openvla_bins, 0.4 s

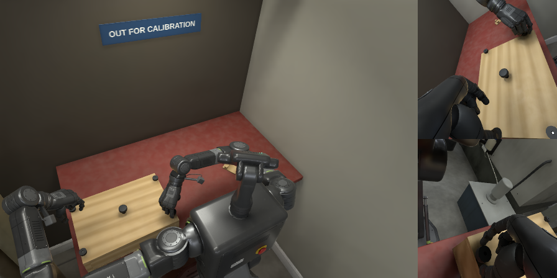R -158 319 1183, -8 72 69, -35 63 -69, 16, tips 6 25 125, 24 67 126, 7 44 69, -10 41 62, -21 41 56. L -496 275 985, -9 72 69, -59 52 -62, 28, tips 15 -17 124, 15 -77 126, 7 -43 74, -10 -40 66, -22 -39 60. Base. Camera 2026, 9 -71 -69

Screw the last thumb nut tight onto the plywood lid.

128 128 128 128 128 128 0 134 139 127 124 117 125 128 128 128 128 128 128 128 128 128 128 128 128 128 128 128 74 128 128 128 128 128 128 128 128 128 128 128 128 128 128 128 128 128 128
